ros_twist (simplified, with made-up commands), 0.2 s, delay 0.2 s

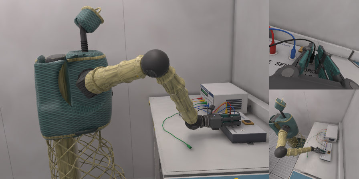R 822 -465 937, 99 -17 0, -17 -99 -1, 16. Base. Camera 110 -1640 1441, 14 96 -24, 99 -16 -5

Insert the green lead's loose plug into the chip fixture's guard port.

twist: {linear: {x: 0.003, y: 0.000, z: -0.002}, angular: {x: 0.00, y: 0.00, z: 0.00}}
gripper: {position: 0.030}
cmd_vel: {linear: {x: 0.000, y: 0.000}, angular: {z: 0.00}}
